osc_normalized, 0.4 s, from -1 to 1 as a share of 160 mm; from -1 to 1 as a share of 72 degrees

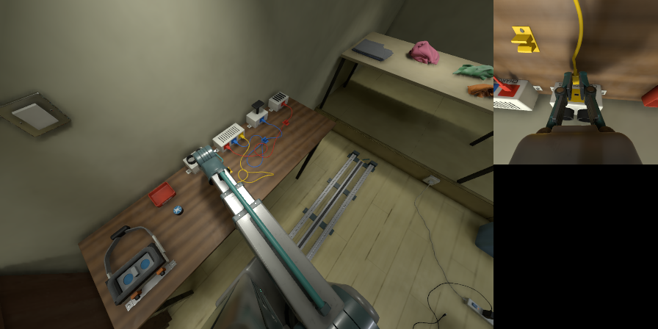R 161 637 46, 9 29 -95, -99 -2 -10, 12. Base. Camera 4 218 768, 37 37 -85, 70 -71 0

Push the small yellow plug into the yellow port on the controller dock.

[-0.003, 0.144, 0.002, -0.017, 0.033, -0.005, 1.00, 0.000, 0.000, 0.000]
